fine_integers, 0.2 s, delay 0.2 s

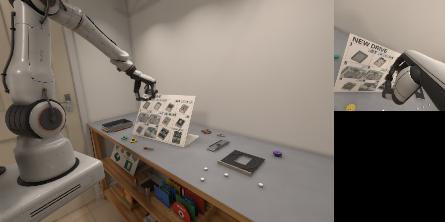R 636 46 246, 2 -2 -100, 87 -48 3, 11, tips 25 43 154, 25 87 156, 9 64 89, -14 60 80, -31 60 72. Base. Camera -138 -609 419, 81 54 -23, 54 -84 -7
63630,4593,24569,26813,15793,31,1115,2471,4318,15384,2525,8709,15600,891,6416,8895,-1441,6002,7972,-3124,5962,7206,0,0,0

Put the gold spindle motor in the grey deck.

64077,15732,25116,26302,16913,-20,0,2531,4882,15191,2610,8179,15397,893,6425,8896,-1473,6036,7955,-3063,5960,7186,5,10,1
